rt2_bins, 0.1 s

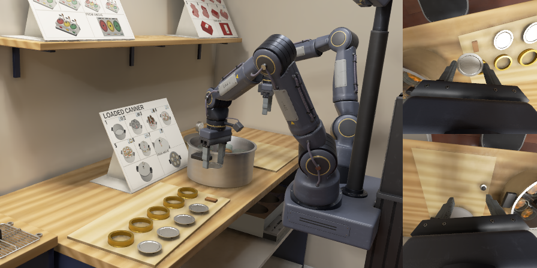R 430 -338 232, 0 0 -100, -17 99 0, 76. L 403 202 136, 1 0 -100, 25 97 0, 63. Base. Camera -241 1505 613, 46 -85 -25, -87 -49 7

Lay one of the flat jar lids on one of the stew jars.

0 128 128 128 128 128 128 80 136 115 136 128 128 128 135 128 128 128
